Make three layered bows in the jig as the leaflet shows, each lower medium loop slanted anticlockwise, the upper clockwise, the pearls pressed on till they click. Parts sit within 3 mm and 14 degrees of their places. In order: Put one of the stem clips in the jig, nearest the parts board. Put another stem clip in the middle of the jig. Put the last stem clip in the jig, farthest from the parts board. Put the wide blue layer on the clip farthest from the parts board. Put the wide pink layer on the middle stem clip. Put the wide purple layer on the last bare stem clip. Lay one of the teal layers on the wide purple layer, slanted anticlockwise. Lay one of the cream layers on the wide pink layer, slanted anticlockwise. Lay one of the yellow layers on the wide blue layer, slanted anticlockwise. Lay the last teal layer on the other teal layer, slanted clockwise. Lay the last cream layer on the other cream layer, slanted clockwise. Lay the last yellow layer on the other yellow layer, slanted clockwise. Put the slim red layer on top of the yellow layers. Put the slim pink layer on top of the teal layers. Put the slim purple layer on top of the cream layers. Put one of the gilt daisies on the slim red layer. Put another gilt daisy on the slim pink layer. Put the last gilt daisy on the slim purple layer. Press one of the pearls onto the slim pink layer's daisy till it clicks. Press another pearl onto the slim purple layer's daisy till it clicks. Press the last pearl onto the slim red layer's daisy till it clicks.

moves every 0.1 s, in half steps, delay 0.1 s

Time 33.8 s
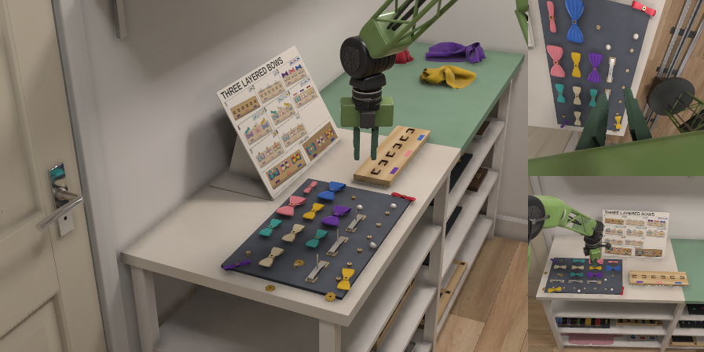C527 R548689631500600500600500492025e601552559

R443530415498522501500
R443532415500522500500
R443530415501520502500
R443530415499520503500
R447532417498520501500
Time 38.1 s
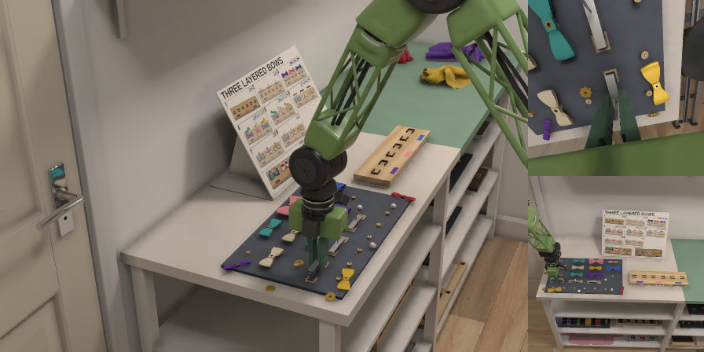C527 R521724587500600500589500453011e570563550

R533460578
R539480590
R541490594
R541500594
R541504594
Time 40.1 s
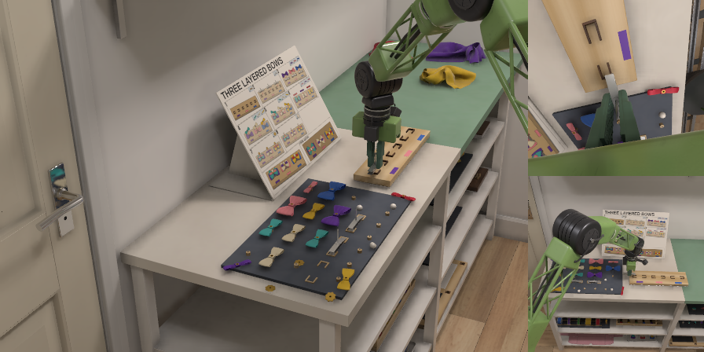C527 R564719686500600499589500453011e601584604

R522516552
R515516533
R506514517
R503506505
hold
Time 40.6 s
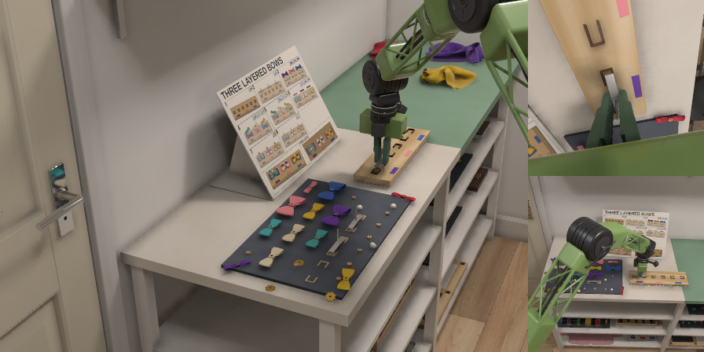C527 R569723698500600500588500453011e604591612

R500500500
hold
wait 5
R497502499497500499500
R494504501
R495504503496498497500
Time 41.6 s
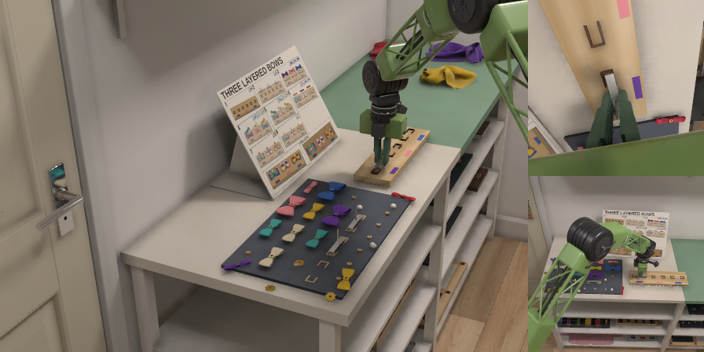C527 R569723699500600499588500453011e604592612

R498504501
R498506501
R499506498
R499506498
R500508500
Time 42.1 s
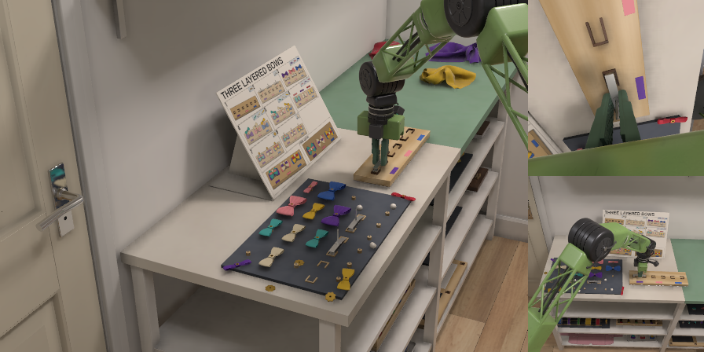C527 R568724699501600498589498454011e603594613

R501508502
R501512502
hold
hold
R500506500
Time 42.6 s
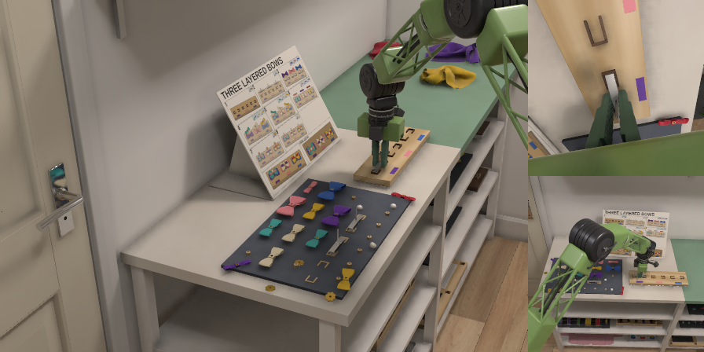C527 R568725699501600497589498454011e603594614

hold
hold
R500502500
R500500500500502500500
R501500502
hold
R501500502
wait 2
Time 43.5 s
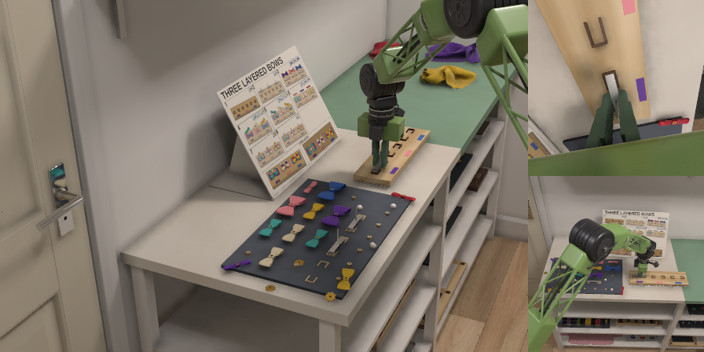C527 R568725699501600497589498453011e603594614

R499502498
R499504498
hold
R499504498
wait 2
R499502498
R499500498
hold
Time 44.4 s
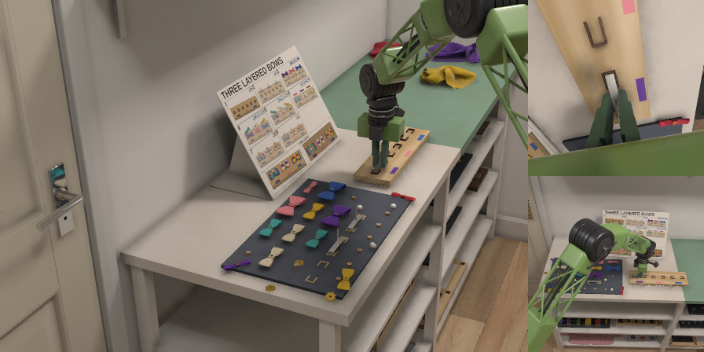C527 R568725699501600498589498454011e603594614

R499500498
R501500497
hold
R502500499
hold
R501500502
hold
R498500501
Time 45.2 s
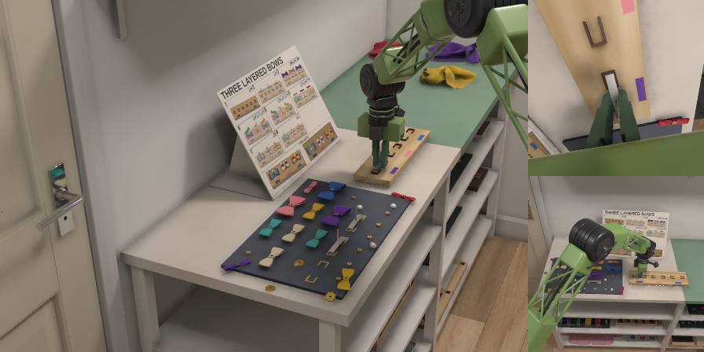C527 R568725699501600497588498453011e603594614

hold
hold
R499500498
hold
R501500497
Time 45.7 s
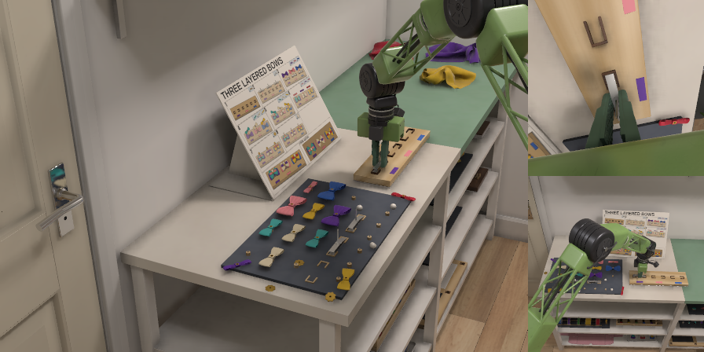C527 R568725699501600497588498453011e603594614

hold
R500502500
R500504500
hold
R500506500
hold
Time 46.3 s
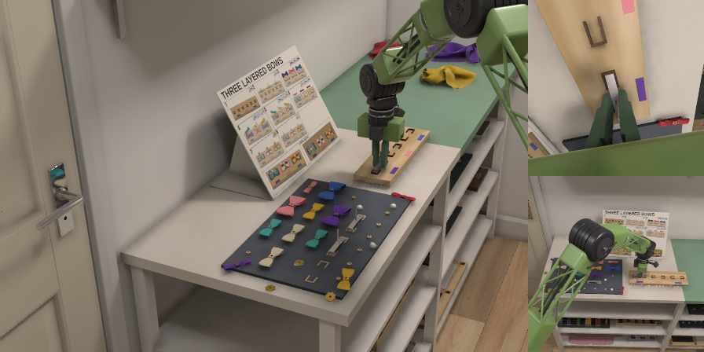C527 R568725699501600498589498453011e603594614

hold
R500502500
R500500500
hold
R499500503
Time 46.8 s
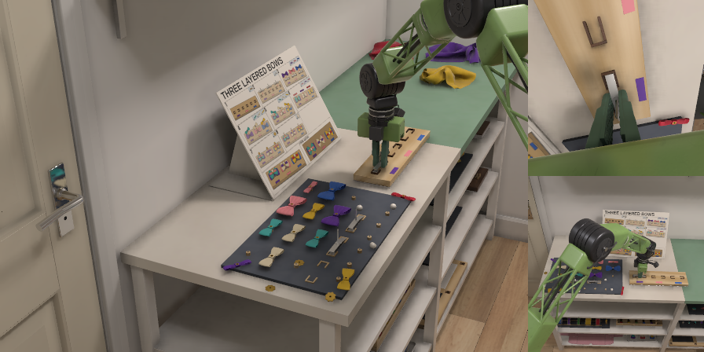C527 R568725699501600497589498453011e603594614

hold
hold
R499500498
R498500496
R500500496
hold
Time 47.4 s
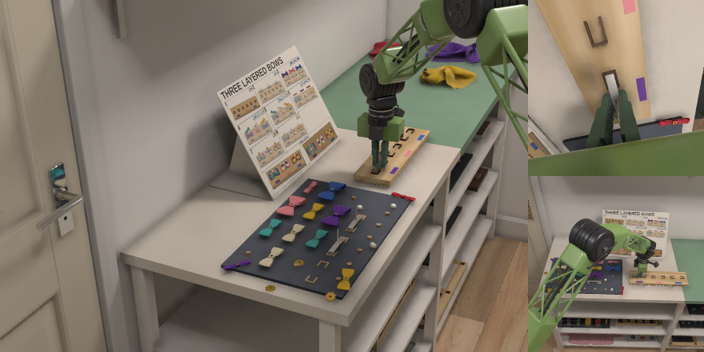C527 R568725699501600497588498453011e603594614

R502500499
R502500499
R503500501
hold
R501500502
hold
R500500500
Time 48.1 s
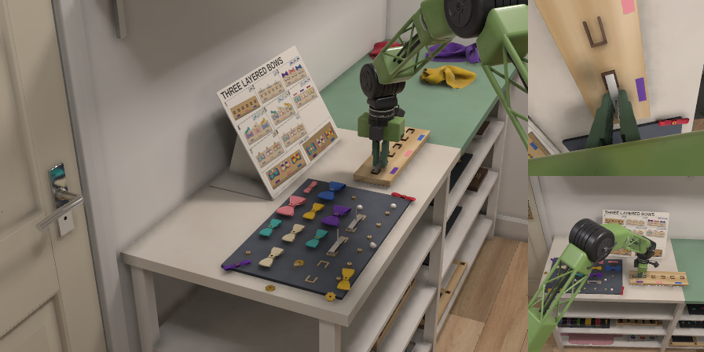C527 R569725699501600497589498454011e603594614

R499502498
hold
R499504498
hold
hold
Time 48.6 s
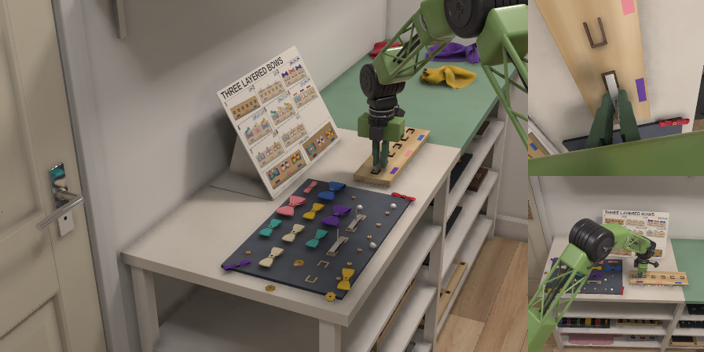C527 R569725699501600498589498454011e603594614

R499502498497498499500
R499500498
R497500499
R497500499
hold
R501500497
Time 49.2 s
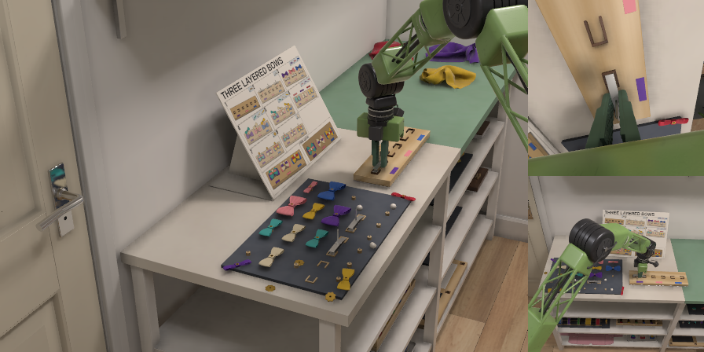C527 R568725699502600497589497454011e602595614

hold
R503500496
R502500499500500500500
R503500501
R501500502
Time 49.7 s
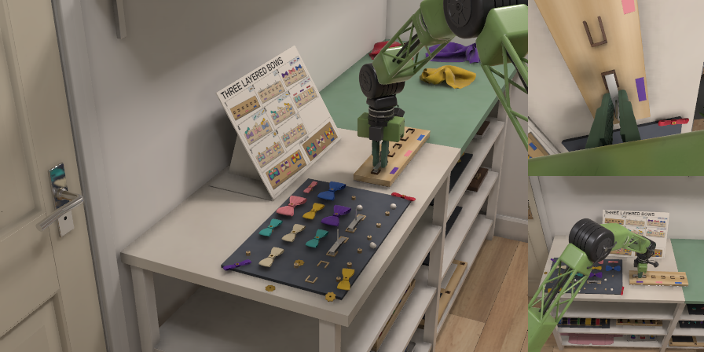C527 R568725699501600497589497454011e602594614

R499500503
R498500501
R497500499
hold
R499500498
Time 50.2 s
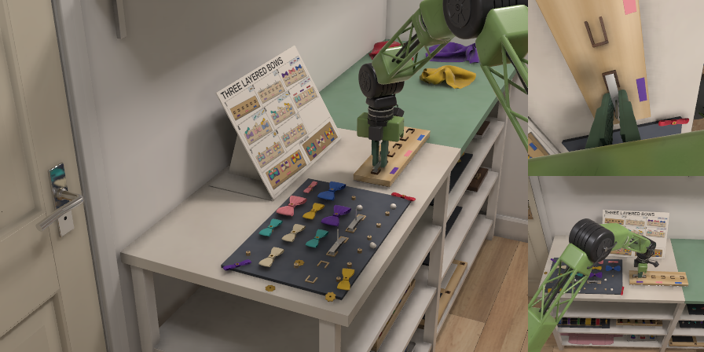C527 R568725699502600497589497454011e602595614

hold
R502502499
hold
R500504500
R500504500
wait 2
R500502500504500500500
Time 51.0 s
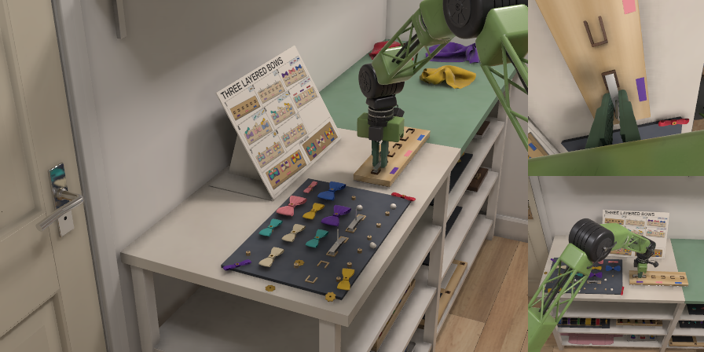C527 R568725699502600498589497454011e602594614

R500500500508500498500
hold
R500502500
R500504500
R500504500
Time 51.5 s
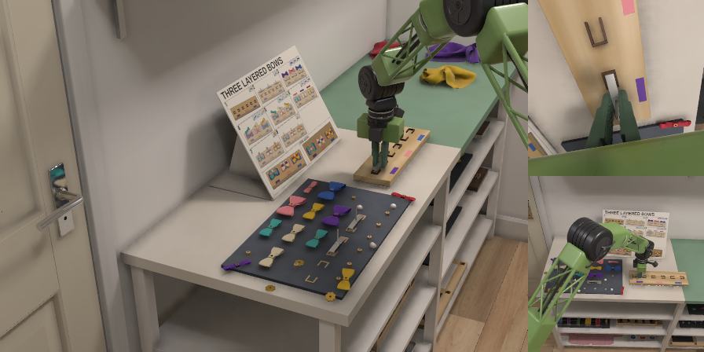C527 R568726699502600501589498454011e602593613

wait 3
R498502501500500500510
R500502500500500500509
R500502500
hold
hold
